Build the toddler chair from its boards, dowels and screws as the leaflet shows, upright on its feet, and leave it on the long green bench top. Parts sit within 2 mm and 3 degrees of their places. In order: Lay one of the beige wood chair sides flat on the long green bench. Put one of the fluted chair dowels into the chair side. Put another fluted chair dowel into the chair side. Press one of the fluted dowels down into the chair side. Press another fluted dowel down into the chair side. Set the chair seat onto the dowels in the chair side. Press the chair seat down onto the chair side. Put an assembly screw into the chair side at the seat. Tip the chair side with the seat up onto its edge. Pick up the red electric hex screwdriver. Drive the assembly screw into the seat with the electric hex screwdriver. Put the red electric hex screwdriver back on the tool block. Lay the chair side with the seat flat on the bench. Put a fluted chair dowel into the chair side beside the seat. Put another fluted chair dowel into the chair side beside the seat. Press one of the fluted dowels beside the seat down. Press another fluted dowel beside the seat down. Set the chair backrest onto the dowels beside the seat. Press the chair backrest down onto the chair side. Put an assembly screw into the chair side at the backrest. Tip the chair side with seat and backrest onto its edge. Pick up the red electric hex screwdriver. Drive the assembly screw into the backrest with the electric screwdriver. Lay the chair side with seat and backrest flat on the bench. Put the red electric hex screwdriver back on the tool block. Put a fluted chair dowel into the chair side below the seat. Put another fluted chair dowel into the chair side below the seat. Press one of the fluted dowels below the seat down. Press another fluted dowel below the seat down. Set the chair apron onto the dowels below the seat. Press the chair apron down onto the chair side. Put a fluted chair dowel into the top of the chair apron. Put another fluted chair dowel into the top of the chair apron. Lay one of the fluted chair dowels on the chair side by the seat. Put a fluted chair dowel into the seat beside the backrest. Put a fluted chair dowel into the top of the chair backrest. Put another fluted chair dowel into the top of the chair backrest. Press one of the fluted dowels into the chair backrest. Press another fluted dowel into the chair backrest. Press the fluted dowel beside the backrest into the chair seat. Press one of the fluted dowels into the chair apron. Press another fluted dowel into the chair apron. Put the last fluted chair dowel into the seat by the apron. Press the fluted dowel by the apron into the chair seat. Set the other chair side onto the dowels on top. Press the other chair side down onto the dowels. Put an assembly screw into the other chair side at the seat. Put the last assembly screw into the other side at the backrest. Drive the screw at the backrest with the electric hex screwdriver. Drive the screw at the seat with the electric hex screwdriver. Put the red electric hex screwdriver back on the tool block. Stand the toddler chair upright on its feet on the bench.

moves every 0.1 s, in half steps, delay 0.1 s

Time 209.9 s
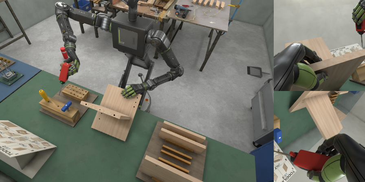C551 R402664414457529415589528465038t521517625i521570626m504571626r487571622l472568609e375627531 L489710412416539462522588542011t519468624i521442625m504442624r487443621l472444609e598714481

R451510461516518472500 L524592542468502521500
R454518458516518472500 L519590538468502520500
R456522459516518472500 L517584533471502519500
R457526457517518473500 L511568526477502514500t507449467i498525487
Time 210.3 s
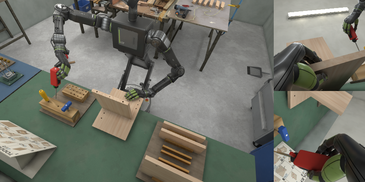C551 R391667406454549426588514455038t521517625i521569626m504571626r487571622l472568609e376628523 L494729419413518455510598518011t518468624i521443625m504442624r487442621l472444609e596715480

R458528459516518472500 L505548519483502510500
R471538471511514478500e510528454 L502538512487502510500
R483548484507508488500e506526468 L503536510490502509500
R493534495e502518484 L501522509493502506500
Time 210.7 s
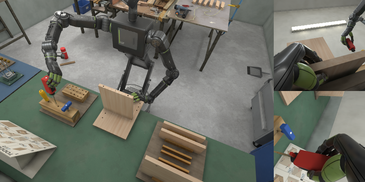C551 R382676397458566438584503446038t521517625i521569626m504571626r487571622l472568609e378635513 L496742421412504454503600503011t518469624i522443625m504442624r487442621l472443609e587722480

Rt497522495r500497499
hold
hold
hold
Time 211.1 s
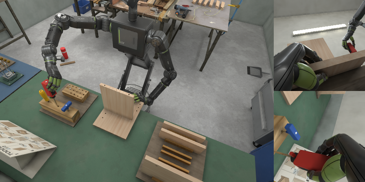C551 R381680396459568439584502445038t521517625i521569626m504571626r487571622l472568609e378637511 L496744422412500453501600498011t518468624i522442625m504442625r487442621l472443609e583723479

hold
Lt508449467
R503496503
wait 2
R501494503
hold
L501508507t505468486i498515494m500507497r500503499l501502499
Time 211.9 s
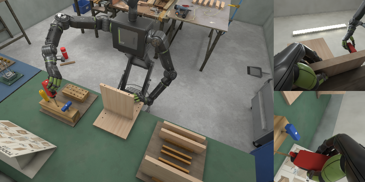C551 R381680396458568439583502445038t521517625i521569626m504571626r487571622l472568609e378637511 L496744422412500453501600498011t518468624i522442625m504442625r487442621l472443609e583723479

Lt500497500i500501500m500501500r500501500l500501500
L500508506t500502500i500498500m500498500r500498500l500498500
Lt500504500i501497500m500496500r500496500l500497500
Lt500508499i500492499m500491499r500491500l501489500
Lt499515499i500483499m500483499r500484500l501482500
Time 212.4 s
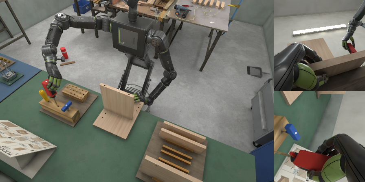C551 R381680396458568439583502445038t521517625i521569626m504571626r487571622l472568609e378637511 L496744422411499454500600499017t518471624i522439626m504439625r487439621l471440610e583723479

L501506503t498510500i499486500m500488500r500488500l501487500
Lt498504501i499493501m500494501l501491499
Ri500489497m500491497l500499500
Lt499499500i500501500
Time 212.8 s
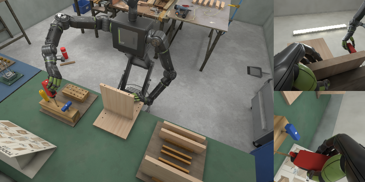C551 R381680396459568439583502445038t521517625i521569626m504571626r487571622l472568609e378637511 L496744422411499454500600499044t516483624i521424625m504424625r487425621l472424610e583723479

hold
hold
L502506501
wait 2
L502506501
L516506509
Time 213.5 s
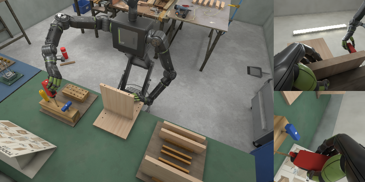C551 R381680396459568439584502445038t521517625i522569626m504570626r487571622l472568609e378637511 L496744422411500454500600499042t515482624i521425625m504424625r487425621l472422609e583723479

L546506525
L571504537
R505494504500500500500 L580500543
L566498535
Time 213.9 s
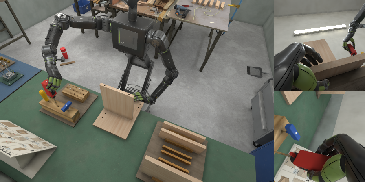C551 R381681396459568440584502445038t521517625i522569626m504570626r487571622l472568609e378637511 L504745427411500454500600500042t515482624i521425625m504424625r487425621l473422609e589721482

R501496503 L534498518l500501500
hold
hold
hold
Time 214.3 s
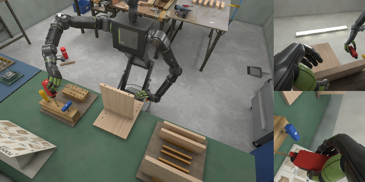C551 R382680396459568440583502445038t521517625i522569626m504570626r487571622l472568609e378637511 L513745431411500454500600500042t515482624i521425625m504424625r487425621l472422609e594718485

hold
R502492501504500501500
R501492496508500501500
R502494494508500501500
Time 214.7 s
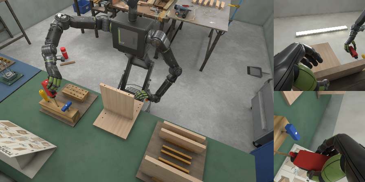C551 R381680396458569440584503445038t521517625i522569626m504570626r487571622l472568609e378637510 L513745431411500454500600500042t515482624i521425625m504424625r487425621l472423609e594718485

R500498496508500501500
R501502498
R501504503
hold
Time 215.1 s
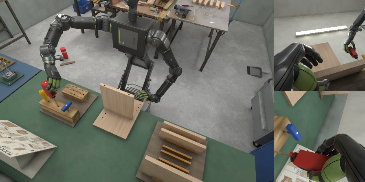C551 R381681395458572444584506446038t521517625i522569626m504570626r487571622l472568609e380636507 L513745431411500454500600500042t515482624i521425625m504424625r487425621l472423609e594718485

hold
R501494503500500500500
hold
R502496501
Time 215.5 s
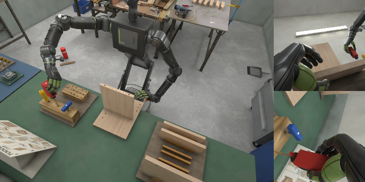C551 R381681395458572444584506445038t521517625i522569626m504570626r487571622l472568609e380637507 L513745431411500454500600500042t515482624i521425625m504424625r487425621l472423609e594718485

hold
R501500503m501491497r500498500l502499500
R501502503
R501502503
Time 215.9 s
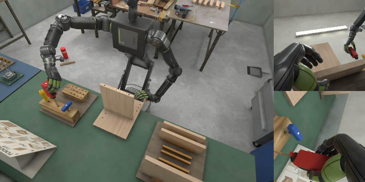C551 R381682395458572444584506446038t521517625i522569626m504570626r487571622l472568609e380637507 L513745431411500454500600500042t515482624i521425625m504424625r487425621l472423609e594718485

R501502503
R501504503
R501506503
R501506503
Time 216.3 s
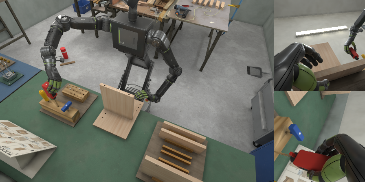C551 R381683395458572444584506446038t521517625i522569626m504570626r487571622l473568609e380638507 L513745431411500454500600500042t515482624i521425625m504424625r487425621l472423609e594718485

R501508503
R501510503i499490498r500497499l500499500
R501512503
R501508503
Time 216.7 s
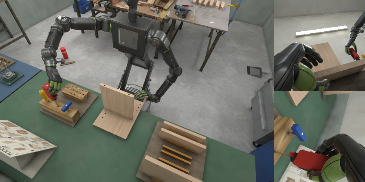C551 R381686395458572444584506445038t521517625i522569626m504570626r487571622l472568610e380639507 L513745431411500454500600500042t515482624i521425625m504424625r487425621l472423609e594718485

hold
hold
hold
R501520503503500499500
R500544500e503518488
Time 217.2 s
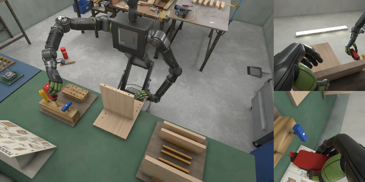C551 R381687395458572444584506445038t521517625i521569626m504570626r487571622l472568610e380640507 L513745431411500454500600500042t515482624i521425625m504424625r487425621l472423609e594718485

R498554499503500499500
R498544499503500499500
R500524500503500499500
hold
